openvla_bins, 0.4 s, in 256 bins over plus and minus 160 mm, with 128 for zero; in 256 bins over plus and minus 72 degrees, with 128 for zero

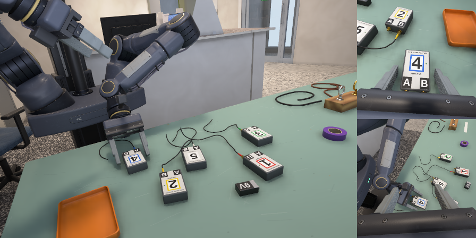R -182 -148 481, 55 35 76, 75 20 -63, 74. L -132 107 638, 35 87 -34, -91 24 -33, 74. Camera 362, -9 -91 -40

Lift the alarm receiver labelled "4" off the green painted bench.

128 128 128 128 128 128 173 128 128 128 127 128 128 80
